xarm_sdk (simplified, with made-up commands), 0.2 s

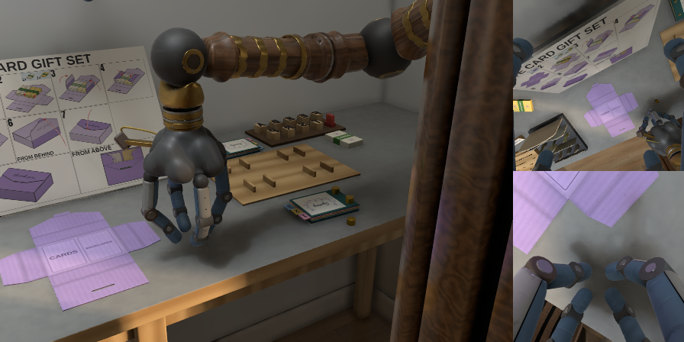R 444 134 42, 0 0 -100, -1 -100 0, 30, tips 0 -25 179, 25 0 179, 0 25 179, -25 0 179. L 773 242 405, 4 -2 -100, 32 -95 3, 195, tips 0 110 179, 110 0 179, 0 -110 179, -110 0 179. Camera -255 396 470, 80 -44 -40, -48 -87 0
right.set_servo_cartesian([444.4, 134.5, 42.4, 179.9, -0.1, -0.5])
right.set_gripper_position(130)
right.move_thumb(0.0, -25.0, 179.1)
right.move_index(24.8, 0.0, 178.6)
right.move_middle(0.0, 24.6, 179.0)
right.move_ring(-24.8, 0.0, 178.7)
left.set_servo_cartesian([773.5, 241.7, 405.2, 178.1, -1.9, 18.8])
left.set_gripper_position(850)
left.move_thumb(0.0, 109.7, 178.9)
left.move_index(109.8, 0.0, 178.8)
left.move_middle(0.0, -109.8, 178.8)
left.move_ring(-109.8, 0.0, 178.8)

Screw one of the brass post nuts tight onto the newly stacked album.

right.set_servo_cartesian([445.9, 133.6, 50.8, 179.9, -0.2, -0.4])
right.move_thumb(0.0, -25.2, 179.1)
right.move_index(25.1, 0.0, 178.4)
right.move_middle(0.0, 24.6, 179.2)
right.move_ring(-25.1, 0.0, 178.7)
left.set_servo_cartesian([773.4, 241.9, 405.2, 178.1, -2.0, 18.8])
